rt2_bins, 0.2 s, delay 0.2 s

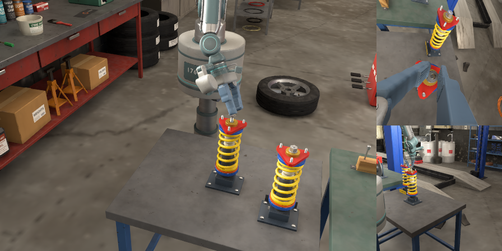R 561 354 347, 26 55 -79, 96 -26 14, 20. Base. Camera 1631 728 972, -76 -39 -53, -48 88 3

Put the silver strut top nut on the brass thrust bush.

0 129 128 125 128 128 128 225 128 128 128
